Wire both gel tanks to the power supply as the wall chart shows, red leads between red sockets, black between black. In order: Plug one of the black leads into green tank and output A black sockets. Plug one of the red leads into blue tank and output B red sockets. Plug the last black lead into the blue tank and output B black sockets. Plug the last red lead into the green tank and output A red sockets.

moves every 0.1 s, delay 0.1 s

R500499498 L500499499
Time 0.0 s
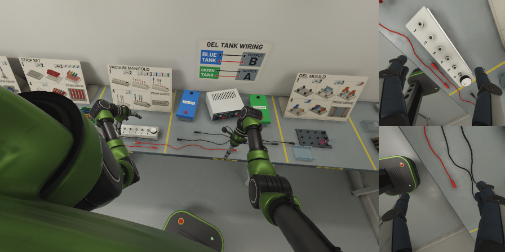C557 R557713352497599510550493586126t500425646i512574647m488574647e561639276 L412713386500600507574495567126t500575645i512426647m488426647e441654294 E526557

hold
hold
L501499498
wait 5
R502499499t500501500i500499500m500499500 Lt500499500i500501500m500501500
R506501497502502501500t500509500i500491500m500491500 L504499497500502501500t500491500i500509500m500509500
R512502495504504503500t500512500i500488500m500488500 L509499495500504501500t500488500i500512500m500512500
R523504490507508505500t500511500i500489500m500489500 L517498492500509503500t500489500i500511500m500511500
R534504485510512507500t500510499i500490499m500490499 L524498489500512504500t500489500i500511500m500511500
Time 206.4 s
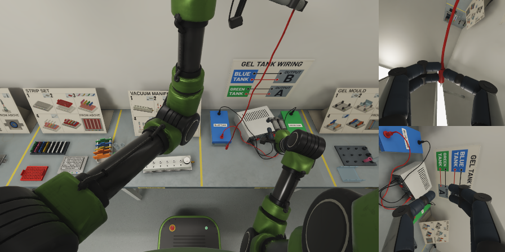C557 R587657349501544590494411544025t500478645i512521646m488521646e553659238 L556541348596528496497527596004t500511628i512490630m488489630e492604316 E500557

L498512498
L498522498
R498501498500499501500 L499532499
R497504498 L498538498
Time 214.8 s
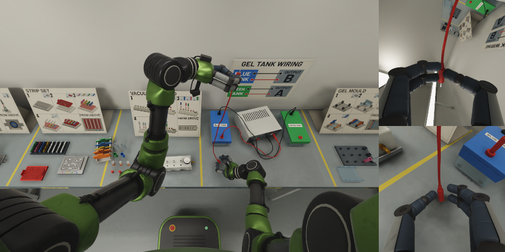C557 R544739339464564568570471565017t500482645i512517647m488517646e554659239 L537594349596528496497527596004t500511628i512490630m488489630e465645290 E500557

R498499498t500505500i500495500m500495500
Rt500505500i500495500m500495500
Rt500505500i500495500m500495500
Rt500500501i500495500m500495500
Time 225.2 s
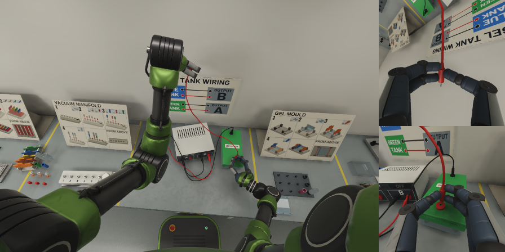C557 R563721337478517596597493523004t500491644i512513647m488511646e547659234 L502610380551574544428509569004t500511628i512490630m488489630e468639299 E500557

R500502499
R500500499
R500499498
R499498497
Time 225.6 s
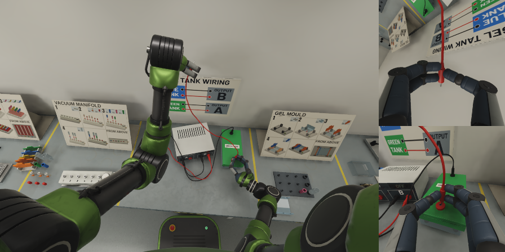C557 R563720336478518596597494523004t500491644i512513647m488511646e547659234 L502610380551574544428509569004t500511628i512490630m488489630e468638299 E500557

R499498496
R498499496
R498500497
R499502498
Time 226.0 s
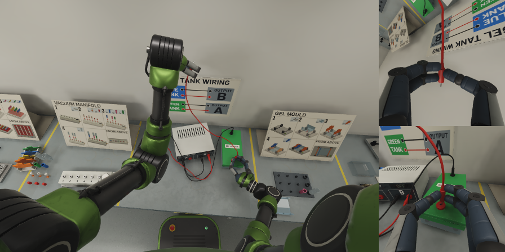C557 R562720335478518596597494523004t500491644i512512647m488511646e546658232 L502610380551574544428509569004t500511628i512490630m488489630e468638298 E500557

R499504499
R499505499
R499506499
hold
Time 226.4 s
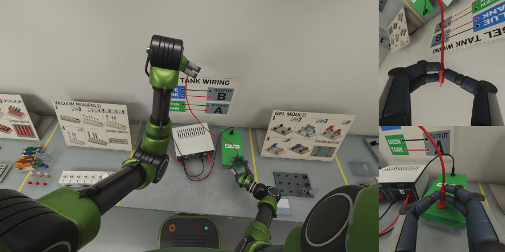C557 R562721335478518596597494523004t500491644i512512647m488511646e547658234 L502610380551574544428509569004t500511628i512490630m488489630e468639298 E500557

hold
hold
hold
hold
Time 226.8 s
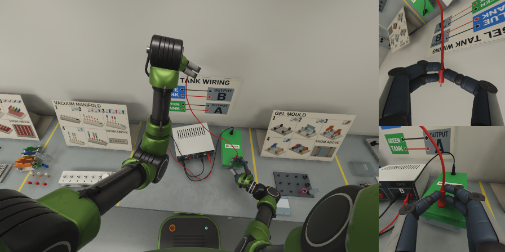C557 R562722335478518596597494523004t500491644i512512647m488510646e547659234 L502610380551574544428509569004t500511628i512490630m488489630e468638298 E500557

hold
R500503499t500519491i500481492m500484493
R501506499t500529482i500473486m500476487
R501508499t500531479i500471484m500473485
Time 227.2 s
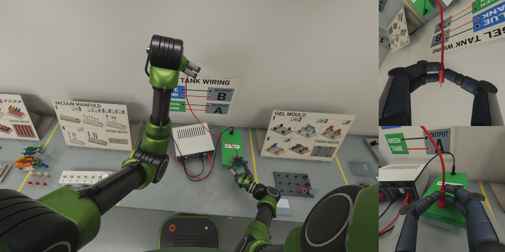C557 R562722335478518596597494523003t500491644i512512647m488510646e547659234 L502610380551574544428509569004t500511628i512490630m488489630e468638298 E500557

R501510500
R502512500i500471484
R501514500
R502510501t500527482m500476486
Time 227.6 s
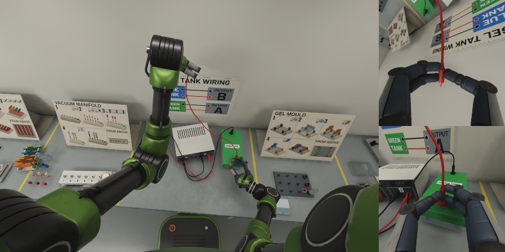C557 R563724336478517596597494524000t500494642i512510646m488508645e549659236 L502610380551574544428509569004t500511628i512490630m488489630e468639299 E500557

Rt500525484i500476487m500479488
Rt500522487i500479489m500482490
Rt500519490i500482491m500485492
Rt500516493i500484493m500487494
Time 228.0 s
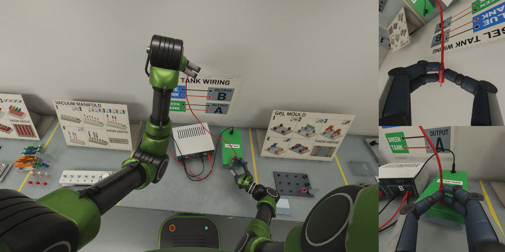C557 R563725336478517596597494524000t500494642i512509646m488507645e549659237 L502610380551574544428509569004t500511628i512490630m488489630e469639299 E500557

Rt500517492
hold
Rt500514493i500488494m500490495
Rt500510496i500491496m500493497
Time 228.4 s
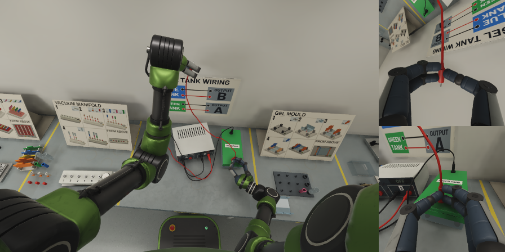C557 R563725336478516596597494524000t500493643i512509645m488507645e549659237 L502610380551574544428509569004t500511628i512490630m488489630e468639299 E500557

R501505502t500506498i500494498m500496498
R501503501t500502500i500497499m500500499
R501501501t500501501i500498500m500501500
R501499500
R501498500t500501500
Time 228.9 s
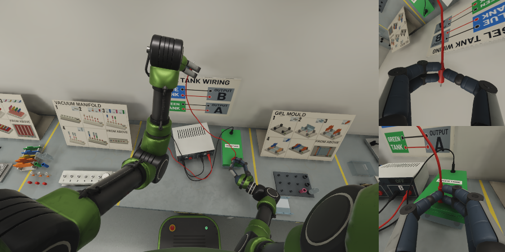C557 R563724335478517596597494524000t500493644i512509646m488506644e548659236 L502610380551574544428509569004t500511628i512490630m488489630e468638299 E500557

Rt500502500i500497499
Rm500500501
hold
Rm500499500
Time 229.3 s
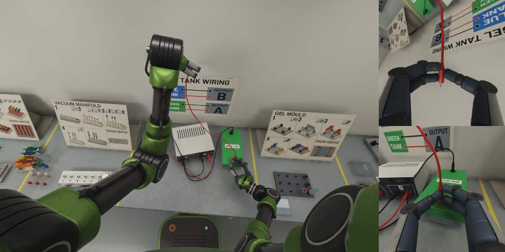C557 R563724334478518596597494523000t500492644i512509646m488507646e547659235 L502610380551574544428509569004t500511628i512490630m488489630e468638299 E500557

Rt500503499i500497499
R501499501
R501499500t500499500i500501500m500502500
R502498500t500492501i500507500m500508501
Rt500488501i500511500m500512501
Rt500488501i500510501m500511501
R500499499t500491501
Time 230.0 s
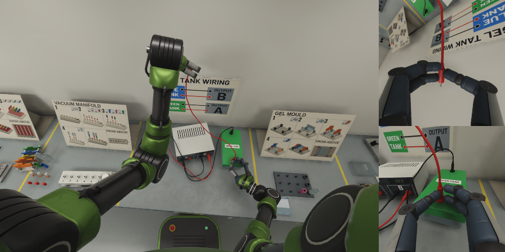C557 R563724334478518596597494523014t500484645i512515646m488515646e547659235 L502610380551574544428509569004t500511628i512490630m488489630e468638298 E500557

Rt500497500
hold
hold
hold
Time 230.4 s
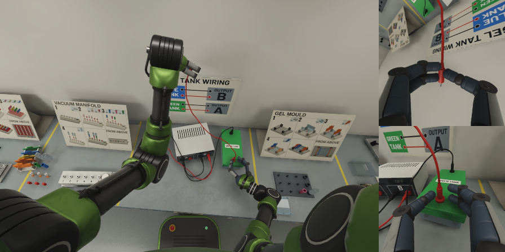C557 R563724334478518596597494523023t500479645i512519647m488520647e547659235 L502610380551574544428509569004t500511628i512490630m488489630e468638298 E500557

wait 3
R499499499
hold
hold
R501499493t500498500i500502500m500502500
R503499487
R508494476501500500500t500499500
R513488469503499499500
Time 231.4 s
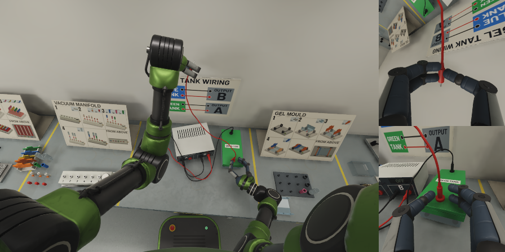C557 R564724332478518596597494523026t500478645i512521647m488521647e546658234 L502610380551574544428509569004t500511628i512490630m488489630e468638298 E500557

R517478470508498496500
R519469476513497494500 L499500498
R519462486517496491500 L500507496498499500500
R517458493519495489500 L502517494495498499500
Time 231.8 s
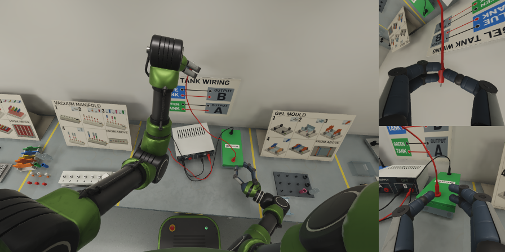C557 R570715323476508597596486525026t500478645i512521647m488521647e541658235 L502611380551574544428509569004t500511628i512490630m488489630e468639298 E500557

R515456500520493487500 L505533488490496499500
R512455505518491485500 L507547483486494498500
R507456514514488485500 L508559480483494498500
R501459524509486485500 L508565478481494498500
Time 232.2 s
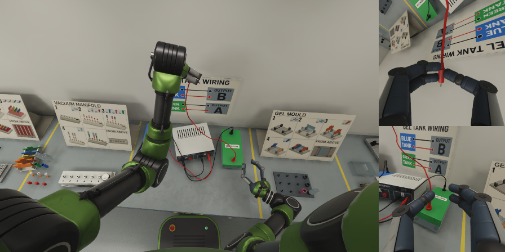C557 R574702323469494595591468528026t500478645i512521647m488521647e543658236 L504622376550578538425517564004t500511628i512490630m488489630e467642293 E500557

R494466536501485487500 L507568478480495498500
R487475546494484488500 L507569478478495497500
R480484553487485491500 L507569478477496496500
R474492556483486493500 L507569477477496495500
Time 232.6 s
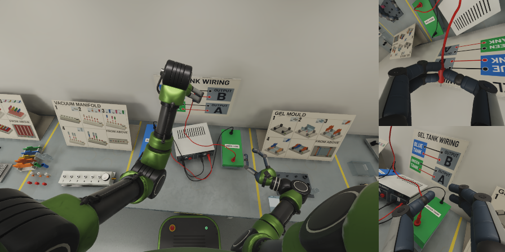C557 R572692335453500588579456542026t500478645i512521647m488521647e551659240 L507644369550584522422533553004t500511628i512490630m488489630e464647286 E500557

R469498556480488494500 L507568476476496495500
R466501553478489495500 L507567475476495495500
R463503550477491494500 L507565475476494495500
R460504547476492494500 L508565474476493496500
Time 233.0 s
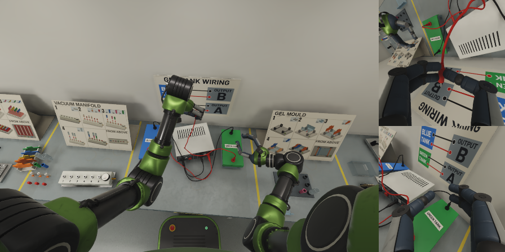C557 R562692353441522578569463562026t500478645i512521647m488521647e560659251 L509667361555584502422550538004t500511628i512490630m488489630e462650282 E500557

R457504544476494493500 L508564473477491497500
R455503541476494493500 L508564471477490499500
R453502537477495492500 L507564469478488503500
R451501533477495491500 L507564468480488506500
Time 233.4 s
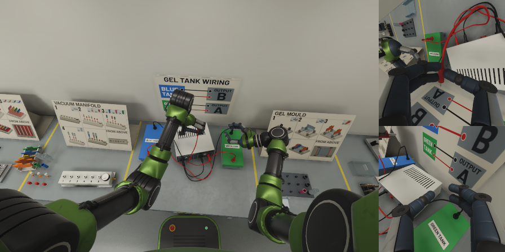C557 R548694367439546564561477575026t500478645i512521647m488521647e563657266 L513688352558580486421560516004t500511628i512490630m488489630e461651279 E500557

R450499529477496489500 L505563467483487510500
R449496526477497488500 L503562466486488514500
R449495522478498488500 L500558466489489518500
R451495518480498488500 L497554467493490521500
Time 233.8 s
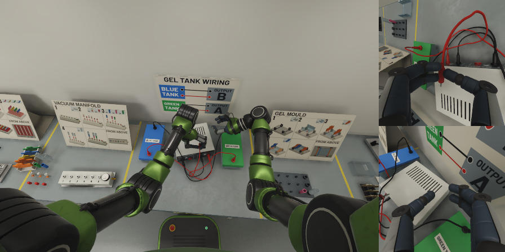C557 R532694377443568547556490582026t500478645i512521647m488521647e560651281 L514709341551583477414551493004t500511628i512490630m488489630e463651277 E500557

R458501513484498489500 L494548469497492523500
R468509509488498491500 L492543472500494524500
R481520505492499495500 L490537475503496524500
R491528502 L489532479506497524500
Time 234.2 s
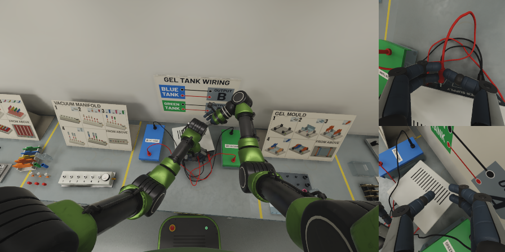C557 R519696381451581532553499585026t500478645i512521647m488521647e556646292 L512725332531592477405527483004t500511628i512490630m488489630e467651275 E500557

R497533499 L488526482508499524500
R499535499 L488522486510500523500
R500535498 L488520490510502521500
R500535499 L489520495509502517500
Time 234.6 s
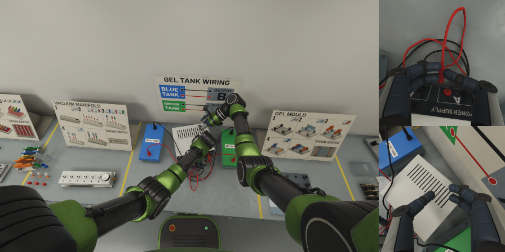C557 R518707382452582530553501585026t500478645i512521647m488521647e555644295 L508734327505599486402503483004t500511628i512490630m488489630e471650274 E500557

R500532499 L491518503507502512500
R499529499 L493514509504501507500
R499523498 L495508512
R499517498 L496504510
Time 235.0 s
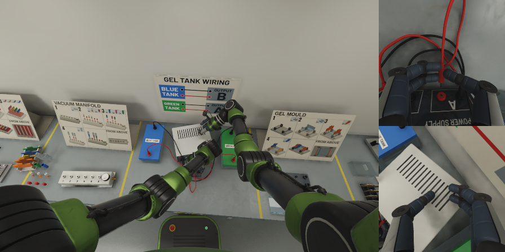C557 R518718382452582530553501585026t500478645i512521647m488521647e555641299 L505740328491599493402491484004t500511628i512490630m488489630e476648277 E500557

R500512498 L497501506
R499512495
Rm500503503
R499511494m500504504
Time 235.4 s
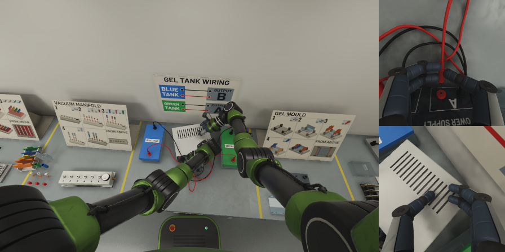C557 R518719384452582532553499585025t500478645i512521647m488519644e555640301 L504741331491599494402490484004t500511628i512490630m488489630e477646280 E500557

Rm500504504
Rm500505505
Rm500506505
Rm500508506
hold
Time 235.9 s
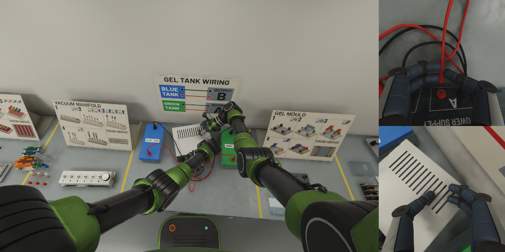C557 R518719384452582532553498585024t500478645i512521647m488517644e555640301 L504741331491599494402490484004t500511628i512490630m488489630e477646280 E500557

Rm500510506
hold
Rm500511506
Rm500512506 L500500502
Rm500513506 L500500503
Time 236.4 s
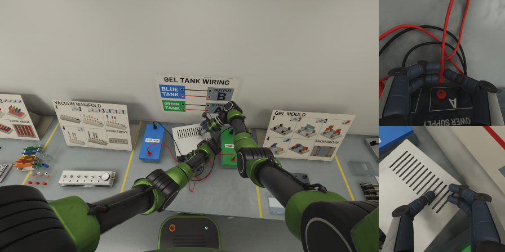C557 R518719384452582532553498585025t500478645i512521647m488518645e555641302 L504741331491599494402490484004t500511628i512490630m488489630e477646281 E500557

hold
Rm500514506 L499500501
Rm500515506
Rm500516506
hold
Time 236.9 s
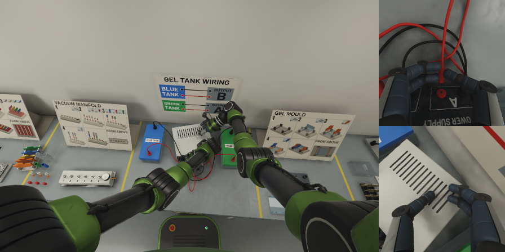C557 R518719384452582532553498585025t500478645i512521647m488518645e555641302 L504741332491599494402490484004t500511628i512490630m488489630e477646281 E500557

Rm500517506 L499500502
Rm500518506 L499500506
L499500509
Rm500519506 L499500510
Rm500519506 L499500510
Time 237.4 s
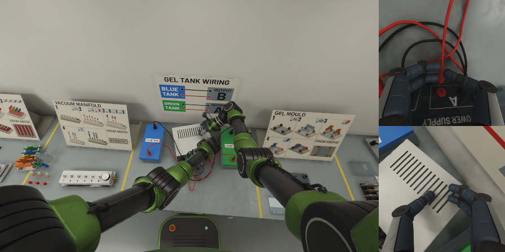C557 R518719384452582532553498585025t500478645i512521647m488519646e555641302 L504741334491599493402490484004t500511628i512490630m488489630e478645284 E500557

Rm500520506 L498500509
Rm500521506 L498500507
L499500506
Rm500522506 L499500506
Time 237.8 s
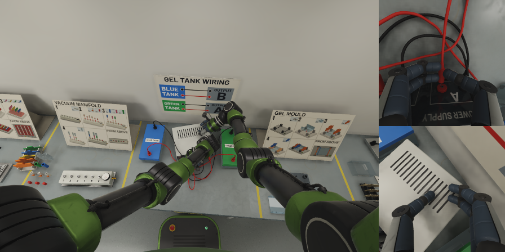C557 R518719384452582532553498585025t500478645i512521647m488519646e555641302 L504741336491599493402490484004t500511628i512490630m488489630e479643286 E500557

hold
hold
Rm500522506 Lt500494496i500506497m500505497
Lt500496498i500504498m500503498
Lt500498499i500503499m500502499
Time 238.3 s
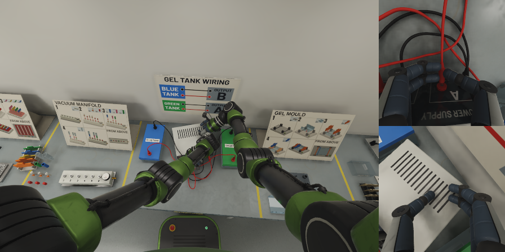C557 R518719384452582532553498585026t500478645i512521647m488520646e555641302 L503741337491599493402490484004t500511628i512490630m488489630e479642287 E500557

Rm500523506
R500513495 L500500504
R500513494 L500500507
R500513494m500523505 L499499511
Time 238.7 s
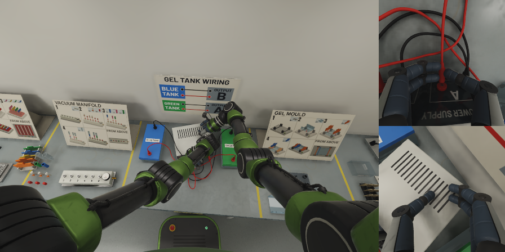C557 R518719384452582532553498585026t500478645i512521647m488520647e555641301 L504741337491599493402490484005t500512629i512490631m488489630e480642287 E500557

L499499513t500496498
L499499513t500497499
L500499513
L500499509
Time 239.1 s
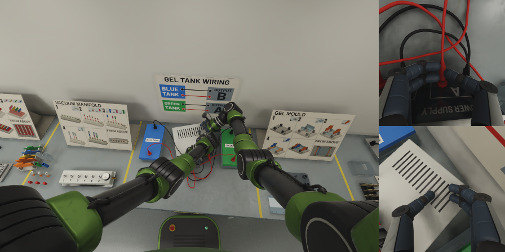C557 R518719384452582532553498585027t500478645i512521647m488522647e555642301 L503741340491599494402490484005t500511629i512489631m488490630e482639291 E500557

hold
hold
hold
Rm500520504
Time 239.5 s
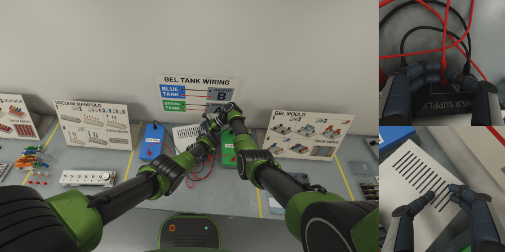C557 R518719384452582532553498585027t500478645i512521647m488522647e555642301 L503740341491599494402490484004t500511629i512490631m488491629e482639292 E500557

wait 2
L501500502t500498499i500502498m500499500
Rm500519504 L502500500t500502500i500498499m500496501
L503500499t500506500i500493499m500492501
Lt500508501i500491500m500491501
Lt500507501
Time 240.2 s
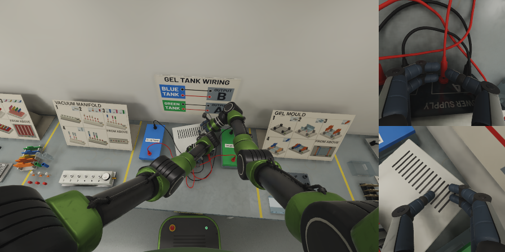C557 R518719383452582532553498585026t500478645i512521647m488521646e555642300 L504740340491599494402490484015t500516629i512485630m488484630e482640290 E500557

Lt500506501
hold
hold
hold
hold
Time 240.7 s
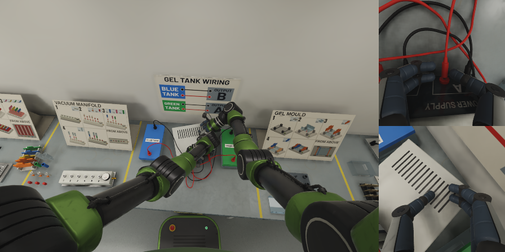C557 R518719383452582532553498585026t500478645i512521647m488521646e555642300 L504740340491599494402490484024t500522630i512481630m488481631e482640290 E500557

L499502498501499500500
L499503494503498501500t500499500
L499505491504497501500
L500505491504497501500t500498500
L500504493
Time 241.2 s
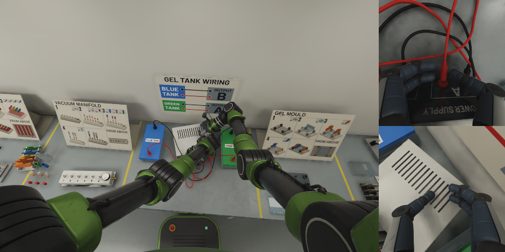C557 R518719383452582532553498585026t500478645i512521647m488521646e555642300 L504741338490599497402490481023t500521630i512481630m488481631e480642286 E500557

hold
hold
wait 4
L501501501
hold
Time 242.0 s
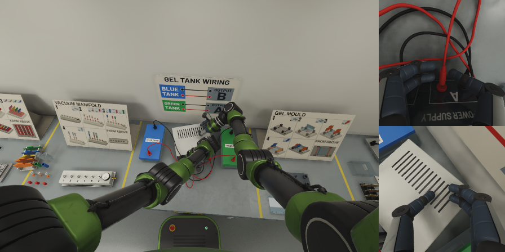C557 R518719383452582532553498585026t500478645i512521647m488522646e555642300 L504742337490599498402490480022t500520630i512481630m488481631e480643285 E500557

hold
L500501501
hold
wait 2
Lt500495500i500505500m500505500
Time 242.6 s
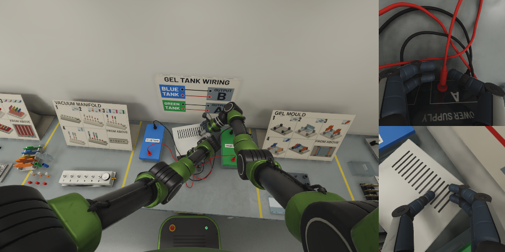C557 R518719383452582532553498585026t500478645i512521647m488521646e555642300 L504742337490600498402490480022t500520630i512481630m488481631e480643286 E500557

hold
Lt500495500m500505500
Lt500499500i500505500m500505500
Li500505500m500505500
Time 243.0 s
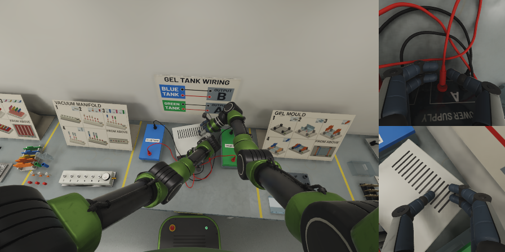C557 R518719383452582532553498585026t500478645i512521647m488522646e555642300 L504742337490599498402490480012t500516630i512486630m488486631e480643286 E500557

Li500505500m500505500
Li500505500m500505500
Li500505500m500502500
Li500505500m500500499
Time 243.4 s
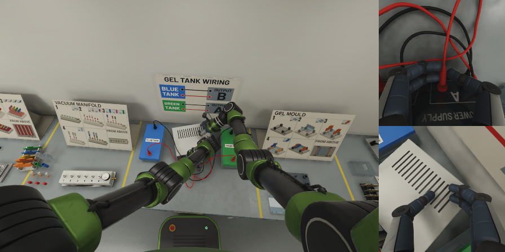C557 R518719383452582532553498585026t500478645i512521647m488521646e555642300 L504742337490600498402490480008t500517630i512492631m488490631e480643286 E500557

Li500500499m500501499
Lt500494497i500502498m500504498
Lt500490494i500505496m500508496
Lt500487492i500508495m500510495
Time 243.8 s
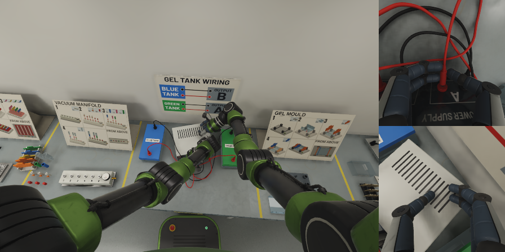C557 R518719383452582532553498585026t500478645i512521647m488521646e555642300 L504742337490599498402490480006t500515629i512493630m488491630e480643286 E500557

hold
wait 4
R501513494 L500500503t500484489i500512493m500513492
R501513492 L500500506t500480484i500516490m500517489
L500500509t500479484
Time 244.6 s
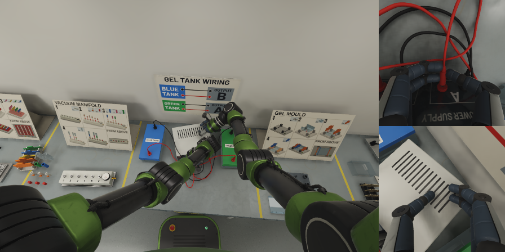C557 R518719383452582532553498585027t500478645i512521647m488522646e555642300 L504742337490599498402490480004t500514628i512493629m488491630e480642286 E500557

L500500512t500480485
Rm500517504 L501499513
L501499514m500518488
Rm500514504
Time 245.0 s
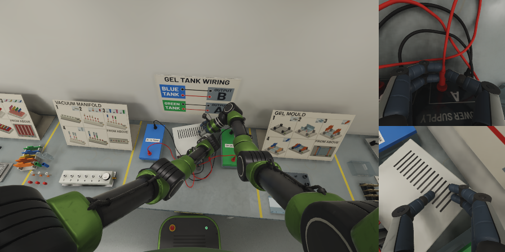C557 R518719383452581532553497585028t500478645i512521647m488526647e555642300 L504742339490599497403489480004t500513626i512493630m488491630e482640290 E500557

R503513497496501500500m500513504
Rm500512504
Rm500511504
Rm500510503
Rm500509503
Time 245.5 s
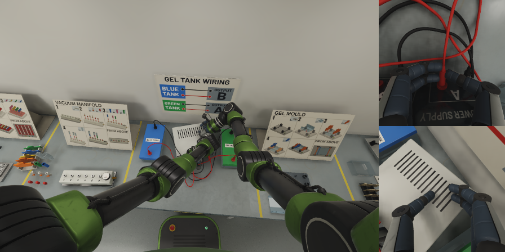C557 R518719383452581533553497585028t500478645i512521647m488525648e556642300 L504742340490599497403489480004t500513626i512493630m488491630e482639291 E500557

Rm500509503
Rm500508503
L503499509
R502513497m500507502 L503499506
R502512498m500507502 L503500504
R502511499m500506502 L503500501
L503501500
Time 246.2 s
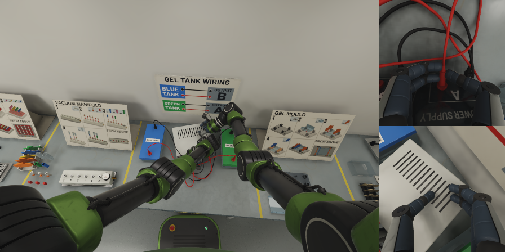C557 R518719383452582532553497585027t500478645i512521647m488523647e556642300 L504742339490599498403490480003t500513626i512493630m488491630e482641289 E500557

Rm500506503
R501510496
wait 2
L502500504
R501511495 L502500507
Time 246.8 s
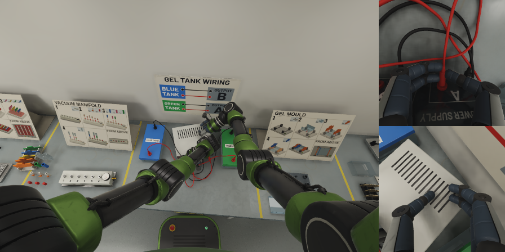C557 R519719383452582532553498585026t500478645i512521647m488521646e556642300 L504742338490599498403490480003t500513626i512493630m488491630e481641288 E500557

R501512495 L501500510
L501500512
R501513495
hold
